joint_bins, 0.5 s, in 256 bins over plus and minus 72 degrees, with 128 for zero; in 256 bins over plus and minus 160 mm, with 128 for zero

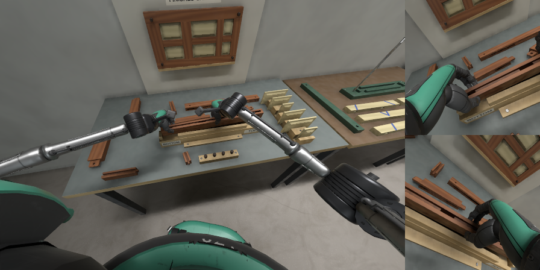R joints 53 17 -60 90 20 -67 41, 572 35 876, 13 4 -99, 94 33 14, 20, tips 15 28 124, 24 63 125, 6 64 125, -10 43 56, -22 41 51. L joints 34 67 -52 122 19 -56 89, 500 228 867, 23 -25 -94, -93 -34 -14, 21, tips 15 -29 124, 24 -65 125, 6 -65 125, -10 -42 56, -22 -41 51. Torso joints 270. Base. Head 10 46. Camera 121 14 1318, 62 12 -78, 17 -99 -2

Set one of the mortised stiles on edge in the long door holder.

129 127 128 126 131 126 127 15 128 128 128 128 128 128 128 128 128 128 128 128 128 128 128 129 128 128 127 132 128 126 17 128 128 128 128 128 128 128 128 128 128 128 128 128 128 128 128 128 128 128 128 128
